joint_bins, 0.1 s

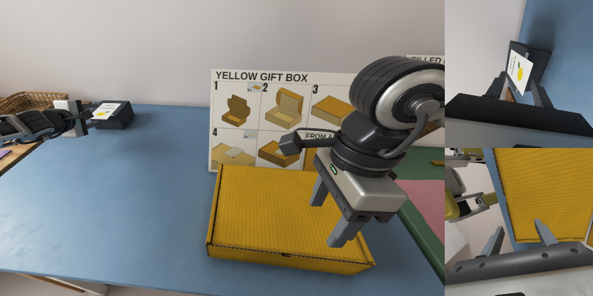R joints 106 52 -96 135 -70 89 -7, 266 -161 151, -15 -1 -99, 99 0 -15, 64. L joints 83 65 -107 68 -138 3 -35, 648 493 91, 91 1 -42, -42 0 -91, 52. Torso joints 359. Base. Head 3 43. Camera 123 4 437, 73 4 -68, 5 -100 0

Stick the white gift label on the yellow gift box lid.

128 128 128 128 128 128 128 148 126 128 132 129 127 130 128 120 128 128 128 128 128 128
